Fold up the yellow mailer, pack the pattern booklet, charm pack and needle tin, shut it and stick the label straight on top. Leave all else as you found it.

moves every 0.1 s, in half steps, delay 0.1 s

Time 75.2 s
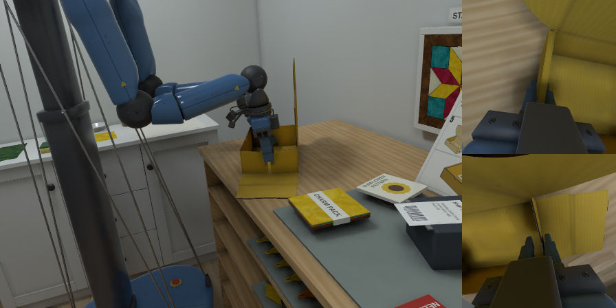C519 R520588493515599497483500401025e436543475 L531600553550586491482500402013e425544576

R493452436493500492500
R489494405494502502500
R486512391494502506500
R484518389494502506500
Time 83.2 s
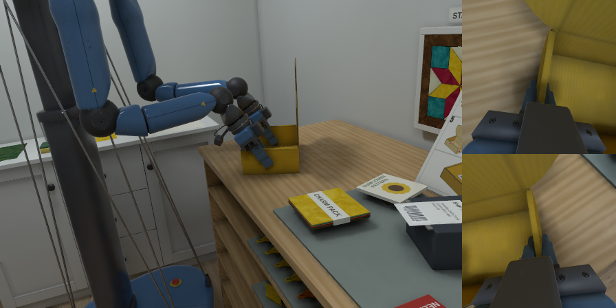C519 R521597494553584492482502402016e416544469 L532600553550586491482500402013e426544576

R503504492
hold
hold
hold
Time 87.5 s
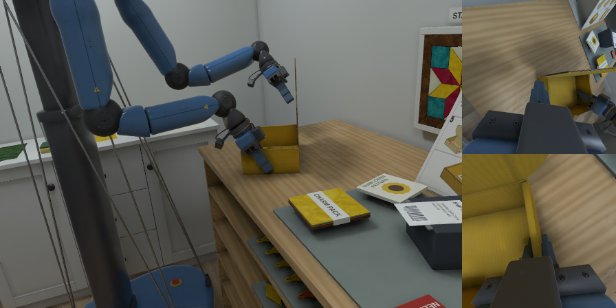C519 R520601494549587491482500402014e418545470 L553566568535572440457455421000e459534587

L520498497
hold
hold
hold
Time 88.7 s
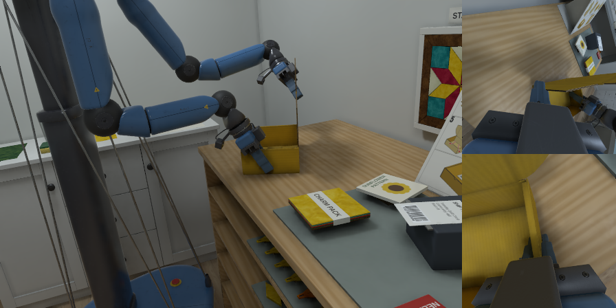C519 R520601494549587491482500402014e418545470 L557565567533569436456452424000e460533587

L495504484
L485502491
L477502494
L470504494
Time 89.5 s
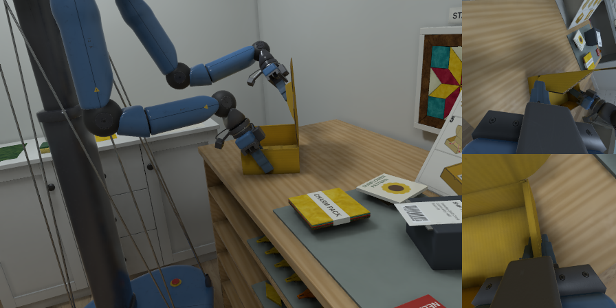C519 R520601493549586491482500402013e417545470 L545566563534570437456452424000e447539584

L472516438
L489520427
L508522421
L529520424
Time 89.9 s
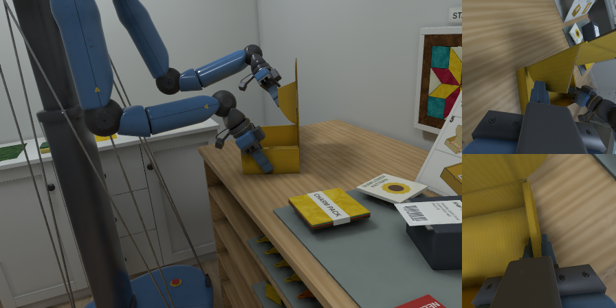C519 R520601493549586490481500402013e418545470 L539568549533570436456452424000e442541580

L544520435
L551518452
L550514470
L535506485
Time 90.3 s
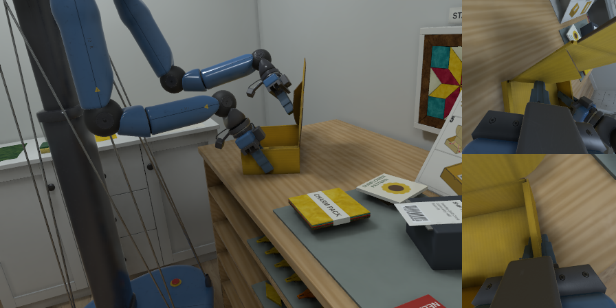C519 R520601493549587490481500402013e418545470 L548572537533570436456452424000e451538577

hold
hold
hold
R510508497500496494500 L466496522
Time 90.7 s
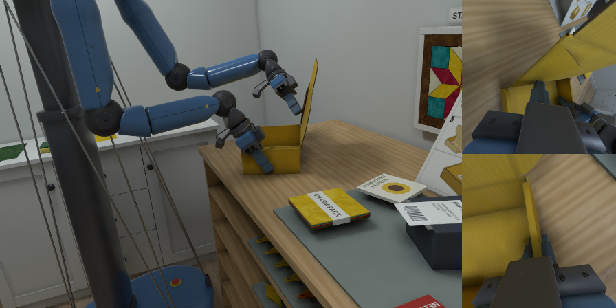C519 R520601493549586490480500402013e418545470 L550572536533570436456452424000e452537577

R512498497500496494517 L425490547
R510496497 L412492562
L417496570502498500534
L433500579514492499500
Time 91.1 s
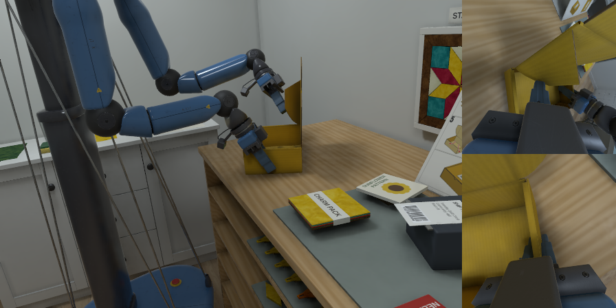C519 R522601493550586491482500402013e418545470 L536570546533570437456452424000e435543580

R498498498 L454504583524486496500
L472506582530482494500
R500496498 L480506580532480496500
R502458500 L481504578532480496500
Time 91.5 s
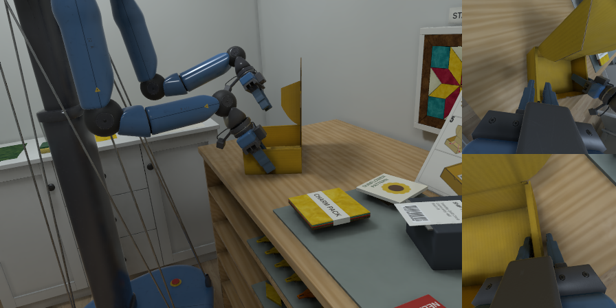C519 R522600493551585490482500402030e417545470 L527571564542578454464468412034e424544580

R502418500500498498509 L475504576532480498466
R498404494498494498500 L450514554527480508500
R493412486494490498500 L424526529517482519500
R488438477488480497500 L411530518514482523500
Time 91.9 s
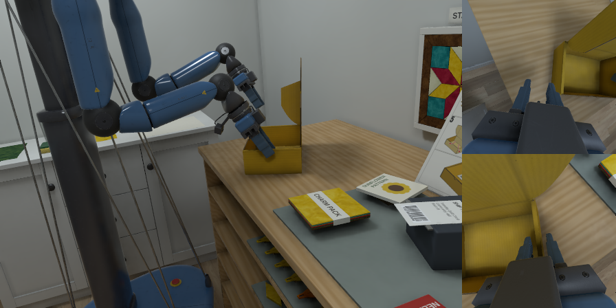C519 R521583492552585491485499401031e416544469 L518573577544587478478486403034e415545578

R486466467484474497500 L411530514514482523500
R483480463482472497500 L411530514514484525500
R483482463482470495500 L411530514512484525500
R483484465482470495500 L411530514512482525500
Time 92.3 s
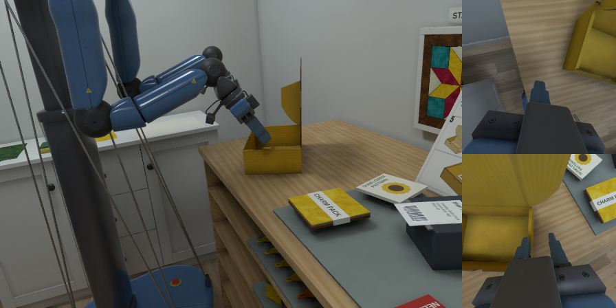C519 R518575485556582492505487401039e409544468 L498580581530595492493493400000e402543577

R483484465482470495500 L417528514512484523500
R483484465482470495500 L450516508507490514500
R484484467484472497500 L484504501502496506500
R491490481490484499500 L500500500
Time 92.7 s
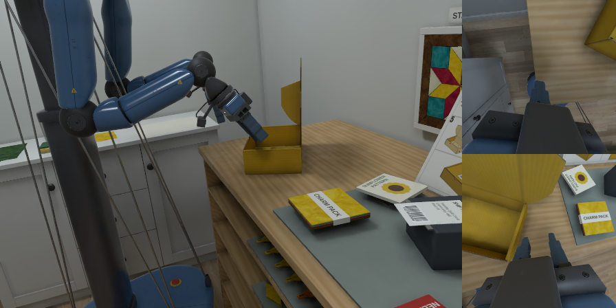C519 R514571477560579494527473407039e401543468 L484585583518598500503500400000e396542577

hold
hold
hold
hold
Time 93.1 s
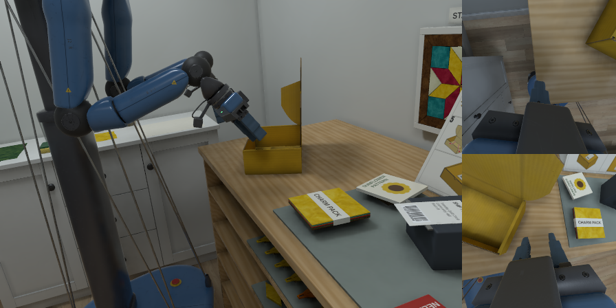C519 R514570476561579495531470410039e401542468 L485585583517599500503500400000e396542577

hold
hold
L500500500
L498498500
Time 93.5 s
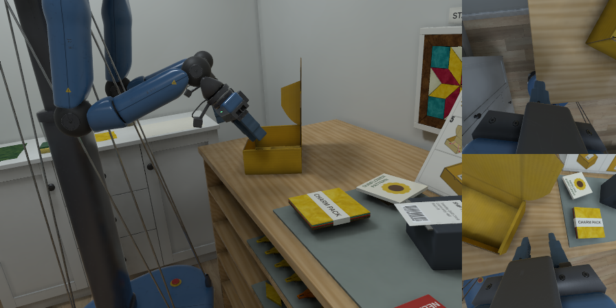C519 R513570476561579495531470410039e401542468 L484585583517599500503500400000e396542577

L494496500
L494496500
L496498500
hold
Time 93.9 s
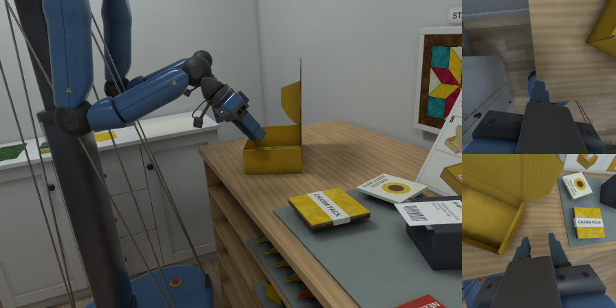C519 R514570476561579495531470410039e401542468 L484584583517599500503500400000e396542577

hold
hold
B499499501
B497495504
B494488509
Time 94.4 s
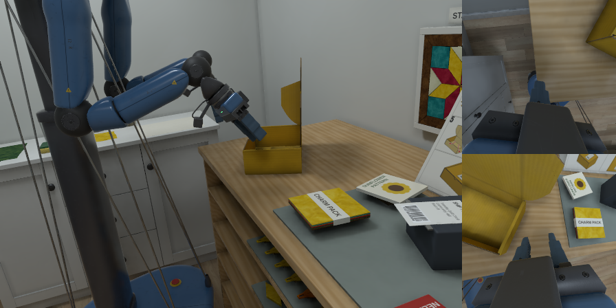C519 R513571476561579495531470410039e400542467 L483584583517599500504500400000e395542576

B491481513
B488474517
B486469521
B484465525
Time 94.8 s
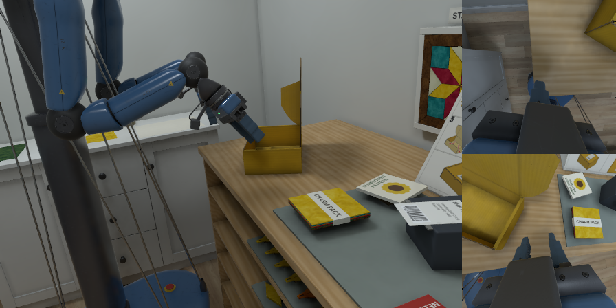C519 R511570471561579498536470411039e399542456 L475584576517599501509500400000e387542565

B483462527
B481459529
B481457530
B481457531
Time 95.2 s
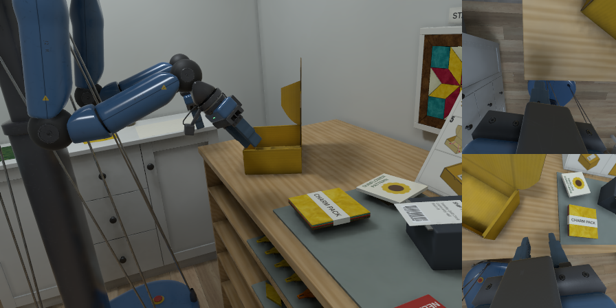C519 R508570463561579504543470415039e398542438 L463584564517599503518500402000e377542545

B481457530
B481459528
B482462526
B485467524
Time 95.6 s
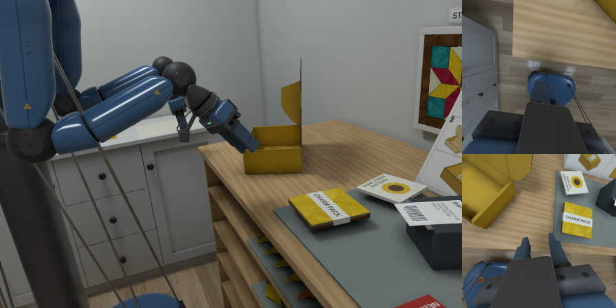C519 R506570453561579509551471419039e398542420 L452584551517599504526500404000e367542524

B487472521
B489477517
B492483512
B495490507
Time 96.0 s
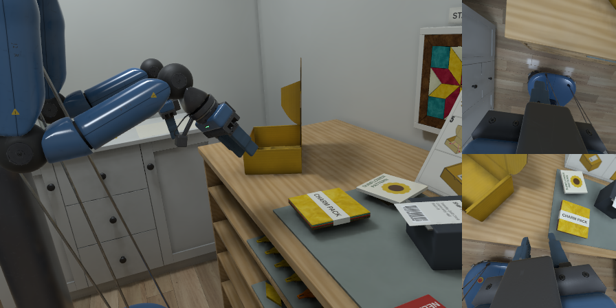C519 R505570448560579512555471422039e399542409 L446584543516599505532500405000e363542512

hold
hold
hold
hold
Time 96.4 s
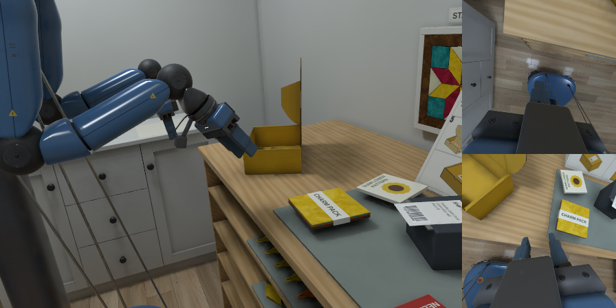C519 R505570449560579513555470422039e399542408 L445584543516599505532500405000e362542511

hold
hold
R500502498 L500500498
R500510500e500510500 L500510500e500510500
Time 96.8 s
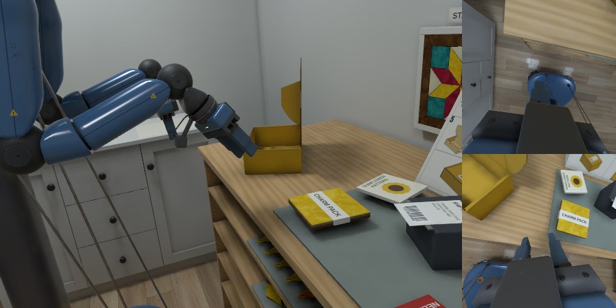C519 R505571448560579513555471422039e399542408 L445584542516599505532500405000e362542511

R500526502e500528500 L500526502e500528500
R500540502e500540500 L500542502e500540500
R500548500e498542498 L500550500e498542500
R500550498e498540498 L500550498e498540498
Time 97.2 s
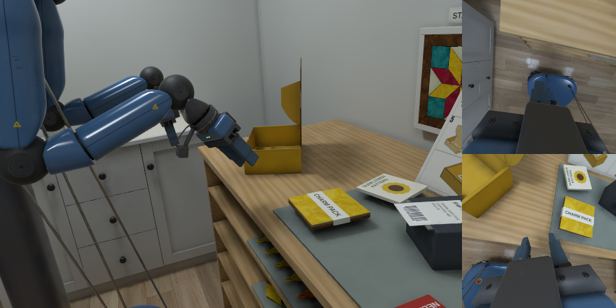C519 R505579448560579512555470422039e399550408 L445593543516599505532500405000e362550511

R500542498e498540500 L500542498e498540500
R500538500e500540500 L500536500e500540500
R500538502e500540500 L500536502e500540500
R500530502e502540500 L500530502e502540500
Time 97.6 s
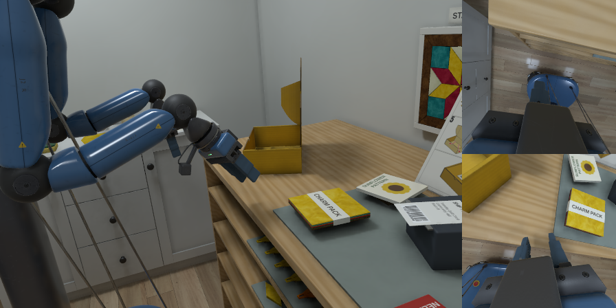C519 R505589448560579513555470422039e398559408 L445602542516599505532500405000e362558511

R500514500e502528502 L500516500e502528500
hold
hold
hold
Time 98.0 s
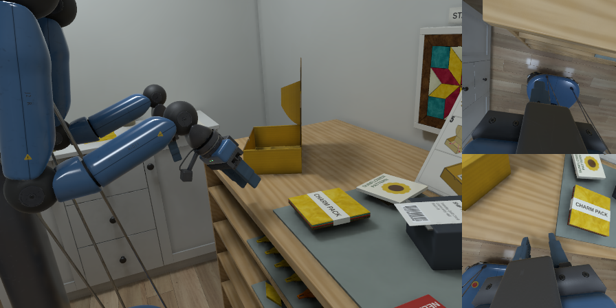C519 R505590448560579513555470422039e399562408 L445604542516599505532500405000e362562511

hold
R541492491494486496500
R585482482485474493500
R601480479483470491500
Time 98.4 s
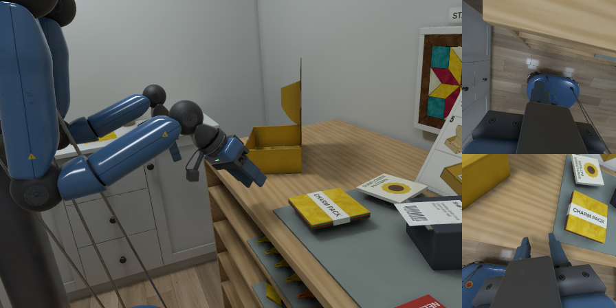C519 R514588446561578514562465430039e405564413 L445604542516599505532500405000e362562511

R601480479483468491500
R599478477483470491500
R597478477483470489500
R597478479485470489500
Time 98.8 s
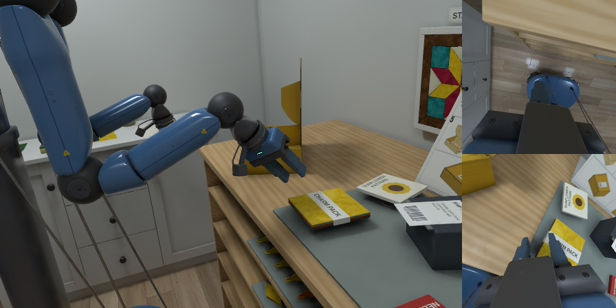C519 R536584441562576520573453451039e425564418 L445604542516599505532500405000e362562511

R595478479485470491500
R587484482483470491500
R575490483483470491500
R559496484483470491500
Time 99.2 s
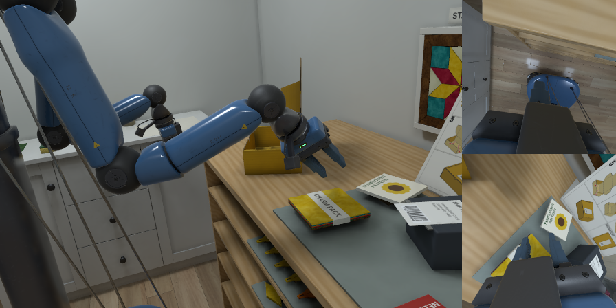C519 R556581437562575525579443476039e443560418 L445604542516599505532500405000e362562511

R547502487483468489500
R537508489483468489500
R531512490483470491500
R530514492485470491500
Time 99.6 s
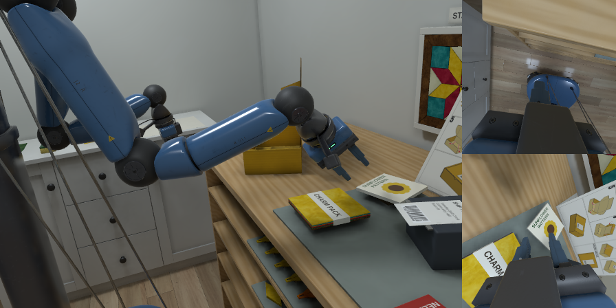C519 R564582435560574530578437500039e450558417 L445604542516599505532500405000e362562511

R528514492485470491500
R525514490483470491500
R525514490483470491500
R525516490483470491500
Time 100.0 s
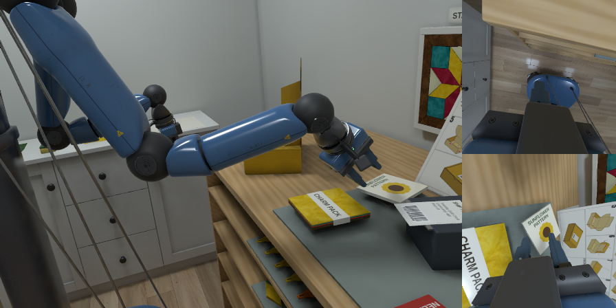C519 R571586432557574536569433528039e458554415 L445604542516599505532500405000e362562511

R523514490485472491500
R514508495492482495500
hold
hold
